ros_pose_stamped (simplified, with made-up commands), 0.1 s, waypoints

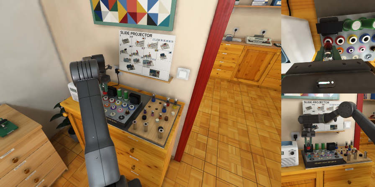R 769 -95 145, 0 0 -100, -76 -65 0, 28. Base. Camera -86 -34 689, 75 -31 -58, -38 -92 0
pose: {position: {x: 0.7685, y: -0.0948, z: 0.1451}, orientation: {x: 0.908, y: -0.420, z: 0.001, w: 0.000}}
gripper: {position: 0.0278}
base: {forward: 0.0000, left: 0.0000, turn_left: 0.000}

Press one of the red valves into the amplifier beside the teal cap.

pose: {position: {x: 0.7688, y: -0.0950, z: 0.1233}, orientation: {x: 0.908, y: -0.420, z: 0.001, w: 0.001}}
gripper: {position: 0.0003}
base: {forward: -0.0004, left: -0.0002, turn_left: 0.000}
